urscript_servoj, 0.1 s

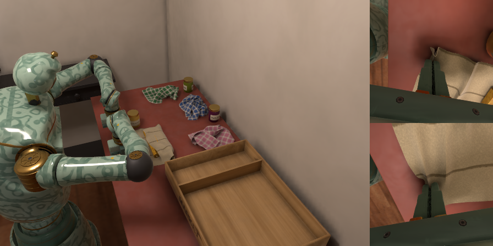R joints 110 27 -97 125 -121 101 -24, 399 -69 14, 1 0 -100, 100 1 1, 3. L joints 109 38 -96 130 121 -102 33, 397 122 13, 0 -1 -100, 100 -1 0, 2. Torso joints 196. Base. Camera 308 -1020 906, 28 75 -60, 93 -36 -1
servoj([1.9194, 0.4707, -1.6942, 2.1743, -2.1106, 1.7554, -0.4225]) # right
rq_move(249) # right
servoj([1.9019, 0.6620, -1.6836, 2.2668, 2.1192, -1.7804, 0.5779]) # left
rq_move(251) # left
set_torso([0.196])
set_base([0.000, 0.000, 0.0000])

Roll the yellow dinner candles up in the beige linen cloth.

servoj([1.9179, 0.4703, -1.6968, 2.1739, -2.1119, 1.7553, -0.4217]) # right
rq_move(250) # right
servoj([1.8989, 0.6651, -1.6848, 2.2684, 2.1152, -1.7797, 0.5759]) # left
rq_move(255) # left
set_base([0.000, 0.000, -0.0001])
